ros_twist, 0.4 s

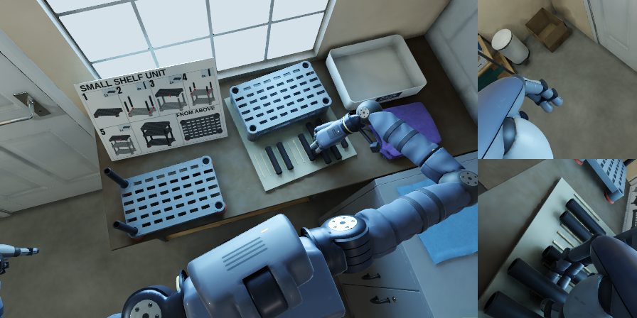R 390 -380 925, 11 1 -99, -6 100 0, 17, tips 15 29 124, 24 61 125, 6 61 124, -10 40 61, -21 40 55. L 310 539 1136, 7 -24 -97, -25 -95 21, 73, tips 15 -3 124, 24 -90 126, 6 -91 125, -10 -40 67, -21 -39 59. Base. Camera 86 25 1976, 32 -11 -94, -32 -95 0

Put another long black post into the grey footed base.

right_twist: {linear: {x: 0.001, y: -0.001, z: 0.035}, angular: {x: 0.00, y: 0.00, z: 0.00}}
right_gripper: {position: 0.002}
right_thumb: {thumb_x: 0.000, thumb_y: 0.000, thumb_z: 0.000}
right_index: {index_x: 0.000, index_y: 0.000, index_z: 0.000}
right_middle: {middle_x: 0.000, middle_y: 0.000, middle_z: 0.000}
right_ring: {ring_x: 0.000, ring_y: 0.002, ring_z: -0.008}
right_little: {little_x: -0.001, little_y: 0.003, little_z: -0.006}
left_twist: {linear: {x: 0.000, y: 0.000, z: 0.000}, angular: {x: 0.00, y: 0.00, z: 0.00}}
left_gripper: {position: 0.072}
left_thumb: {thumb_x: 0.000, thumb_y: 0.000, thumb_z: 0.000}
left_index: {index_x: 0.000, index_y: 0.000, index_z: 0.000}
left_middle: {middle_x: 0.000, middle_y: 0.000, middle_z: 0.000}
left_ring: {ring_x: 0.000, ring_y: 0.000, ring_z: 0.000}
left_little: {little_x: 0.000, little_y: 0.000, little_z: 0.000}
cmd_vel: {linear: {x: 0.000, y: 0.000}, angular: {z: 0.000}}
